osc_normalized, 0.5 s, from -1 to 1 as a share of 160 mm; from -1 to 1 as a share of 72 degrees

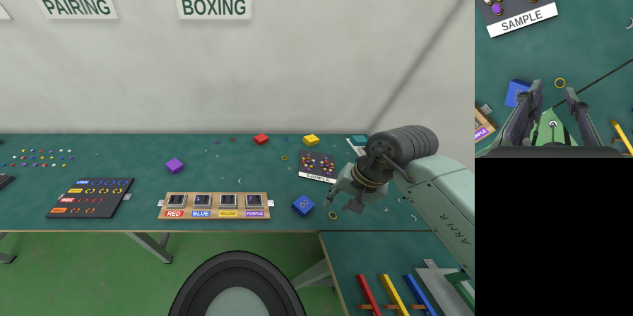R 475 -300 78, 11 -6 -99, -56 -83 -1, 37. Base. Head 0 45. Camera 237 0 506, 71 0 -71, 0 -100 0

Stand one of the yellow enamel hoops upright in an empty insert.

[-0.013, -0.058, -0.059, -0.003, -0.002, 0.044, 0.38, 0.000, 0.000, 0.000, 0.000, 0.000]
